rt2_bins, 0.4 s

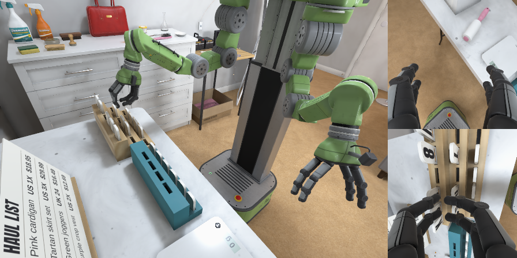R 619 -248 169, 32 -3 -95, -94 9 -33, 9, tips 18 -31 147, 18 -7 134, -18 -7 135, -18 -31 147. L 421 489 187, 37 31 -88, 74 -67 8, 126, tips 18 74 147, 18 -74 147, -18 -74 147, -18 74 147. Base. Camera 895 496 611, -54 -59 -60, -77 64 6

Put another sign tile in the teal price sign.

0 129 129 101 128 128 128 237 128 128 128 128 128 128 128 128 128 128 128 128 128 128 128 128 128 128 0 128 128 128 128 128 128 128 128 128 128 128 128 128 128 128
